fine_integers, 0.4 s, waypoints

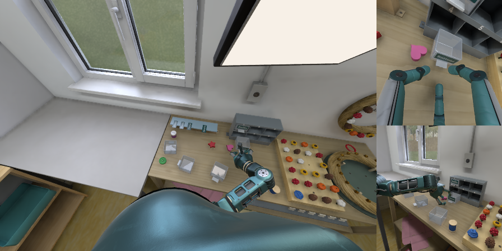R 322 -438 49, 53 -49 -69, -67 -74 1, 44, tips 0 -31 152, 26 15 152, -26 15 153. Base. Camera 102 -26 765, 59 -21 -78, -33 -94 0
32212,-43815,4938,24668,-9505,10519,4395,0,-3063,15229,2620,1512,15243,-2593,1497,15252,0,0,0

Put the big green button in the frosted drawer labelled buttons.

35574,-31318,10822,25483,-11330,8291,6154,0,-3914,15282,3397,1942,15274,-3385,1977,15251,-23,0,2
